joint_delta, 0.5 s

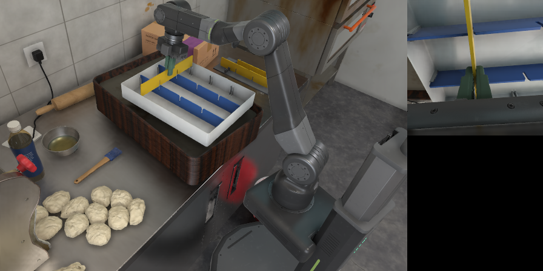R joints -17 39 53 11 88 -89, 630 156 1052, -6 19 -98, -96 -27 0, 3. Torso joints 403. Base. Camera -266 757 1766, 53 -49 -69, -61 -79 8

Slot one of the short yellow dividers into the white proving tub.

R493511538488449498497 B500500500
